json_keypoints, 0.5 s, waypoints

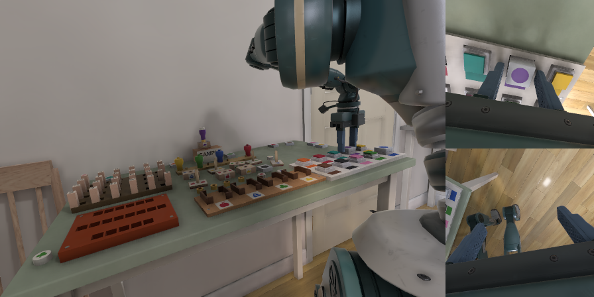R 384 -271 236, 0 0 -100, 0 -100 0, 110. L 444 78 32, 0 0 -100, 71 -70 0, 48. Base. Camera -361 210 211, 91 37 -20, 36 -93 -10
{"right": {"points": [384.2, -271.2, 355.6, 384.3, -206.2, 235.7, 384.2, -336.2, 235.6]}, "left": {"points": [443.8, 78.6, 152.2, 468.3, 54.6, 32.3, 419.8, 102.3, 32.1]}, "base": [0.0, 0.0, 0.000]}

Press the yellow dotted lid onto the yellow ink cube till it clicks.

{"right": {"points": [384.3, -271.2, 355.4, 384.3, -206.2, 235.4, 384.2, -336.2, 235.4]}, "left": {"points": [472.4, 91.6, 175.4, 497.3, 68.0, 55.5, 448.0, 114.9, 55.4]}, "base": [-0.1, -0.1, 0.000]}
